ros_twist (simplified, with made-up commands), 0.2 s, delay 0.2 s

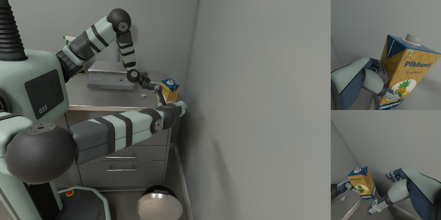R 538 125 1071, -43 83 -36, 90 44 -5, 81, tips 13 -10 103, 18 89 104, 3 90 105, -11 90 102. L 509 332 997, 63 -51 -58, -64 -77 -2, 68, tips 11 3 105, 19 -77 106, 4 -78 105, -10 -76 102. Camera 545 -480 1395, -3 86 -50, 99 9 9

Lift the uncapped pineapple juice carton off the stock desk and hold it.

right_twist: {linear: {x: -0.024, y: 0.091, z: -0.090}, angular: {x: 0.40, y: 0.13, z: 0.16}}
right_gripper: {position: 0.081}
right_thumb: {thumb_x: 0.000, thumb_y: 0.000, thumb_z: 0.000}
right_index: {index_x: 0.000, index_y: 0.000, index_z: 0.000}
right_middle: {middle_x: 0.000, middle_y: 0.000, middle_z: 0.000}
right_ring: {ring_x: 0.000, ring_y: 0.000, ring_z: 0.000}
left_twist: {linear: {x: -0.038, y: -0.133, z: -0.030}, angular: {x: -0.03, y: 0.00, z: -0.33}}
left_gripper: {position: 0.053}
left_thumb: {thumb_x: 0.000, thumb_y: 0.000, thumb_z: 0.000}
left_index: {index_x: 0.000, index_y: 0.000, index_z: 0.000}
left_middle: {middle_x: 0.000, middle_y: 0.000, middle_z: 0.000}
left_ring: {ring_x: 0.000, ring_y: 0.000, ring_z: 0.000}
